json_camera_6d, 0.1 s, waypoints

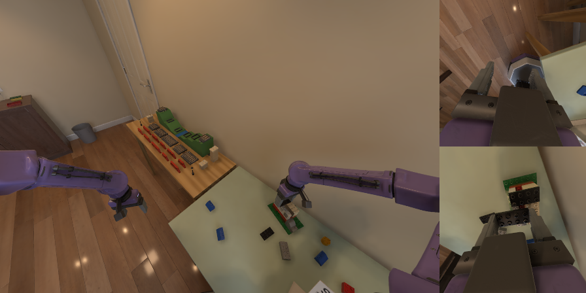R 300 253 684, -1 75 66, 93 -24 29, 63. L -369 280 638, 0 76 65, 98 -13 15, 73. Base. Camera 770, 0 -76 -65
{"right": {"position": [0.300, 0.253, 0.684], "rotation": [-0.375, -0.611, 0.697, 0.927, -0.242, 0.286], "gripper": 0.063}, "left": {"position": [-0.369, 0.280, 0.638], "rotation": [-0.203, -0.639, 0.742, 0.979, -0.133, 0.154], "gripper": 0.073}, "base": [0.000, 0.000, 0.000]}

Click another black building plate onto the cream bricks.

{"right": {"position": [0.331, 0.265, 0.698], "rotation": [-0.387, -0.603, 0.697, 0.922, -0.256, 0.291], "gripper": 0.053}, "left": {"position": [-0.370, 0.281, 0.639], "rotation": [-0.203, -0.639, 0.742, 0.979, -0.132, 0.154], "gripper": 0.073}, "base": [0.000, 0.000, 0.000]}
